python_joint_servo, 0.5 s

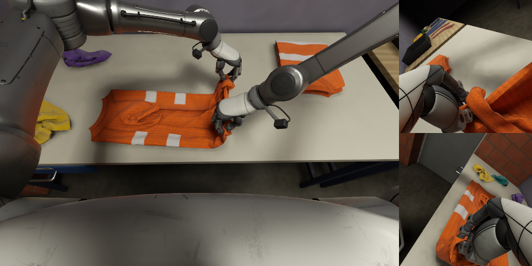R joints 105 57 -137 128 -53 -2 131, 393 -87 945, 0 3 -100, 9 100 3, 0, tips 18 48 132, 27 60 135, 6 61 136, -12 55 132. L joints 86 30 -87 90 107 -40 -28, 612 -106 946, 0 -2 -100, 9 100 -2, 1, tips 18 -47 132, 25 -64 136, 6 -65 136, -11 -58 132. Torso joints 751. Base. Head 0 62. Camera 121 -1 1430, 46 0 -89, 0 -100 0
right.servo_j([1.826, 0.996, -2.385, 2.233, -0.925, -0.042, 2.282])
right.gripper.move(0.000)
right.move_thumb(0.018, 0.048, 0.132)
right.move_index(0.027, 0.060, 0.135)
right.move_middle(0.006, 0.061, 0.136)
right.move_ring(-0.012, 0.055, 0.132)
left.servo_j([1.503, 0.520, -1.515, 1.576, 1.870, -0.698, -0.489])
left.gripper.move(0.001)
left.move_thumb(0.018, -0.047, 0.132)
left.move_index(0.025, -0.064, 0.136)
left.move_middle(0.006, -0.065, 0.136)
left.move_ring(-0.011, -0.058, 0.132)
torso.move(0.751)
base.move(0.000, 0.000, 0.000)
head.move(-0.002, 1.083)

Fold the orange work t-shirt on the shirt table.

right.servo_j([1.951, 0.912, -2.329, 2.243, -0.803, -0.023, 2.348])
right.move_thumb(0.021, 0.074, 0.119)
right.move_index(0.022, 0.042, 0.127)
right.move_middle(0.006, 0.050, 0.130)
right.move_ring(-0.011, 0.054, 0.132)
left.servo_j([1.519, 0.672, -1.458, 1.676, 1.942, -0.754, -0.528])
left.gripper.move(0.000)
left.move_thumb(0.020, -0.071, 0.120)
left.move_index(0.022, -0.044, 0.128)
left.move_middle(0.006, -0.054, 0.130)
left.move_ring(-0.011, -0.057, 0.131)
torso.move(0.749)
